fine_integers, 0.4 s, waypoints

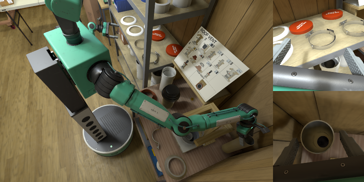R 580 -861 964, -2 -56 -83, -100 3 0, 84. L 475 337 1095, 79 -57 -24, -62 -73 -30, 110. Base. Camera -61 -641 1813, 33 44 -83, 79 -61 -1
58020,-86052,96355,18464,-19037,5675,8386,47535,33719,109518,20773,-10566,18113,11000,0,0,0

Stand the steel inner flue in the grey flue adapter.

57950,-86998,94910,18466,-19026,5705,8386,47522,33754,109511,20758,-10549,18124,11000,6,1,0
